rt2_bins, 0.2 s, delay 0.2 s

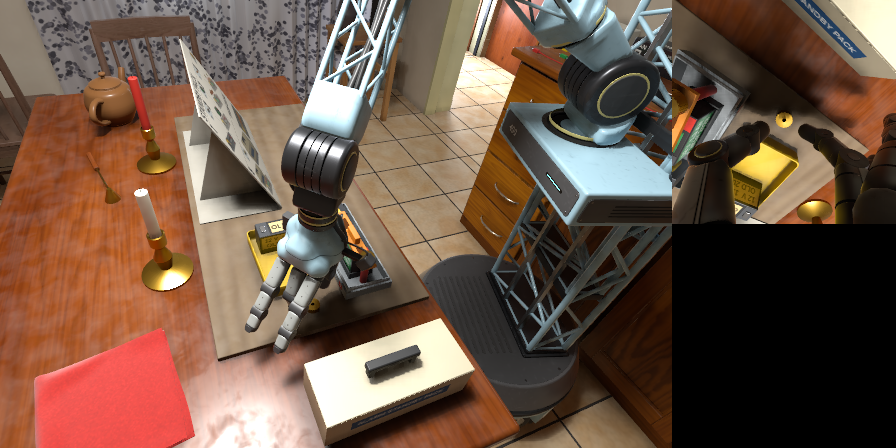R 652 302 70, 1 0 -100, 62 78 1, 38, tips 0 -32 176, 30 124 157, 0 30 178, -30 124 157. Camera 681 741 648, -10 -72 -68, -100 7 7

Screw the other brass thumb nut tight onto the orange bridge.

0 128 128 120 128 128 128 220 128 133 128 128 128 128 128 122 128 128 128 128
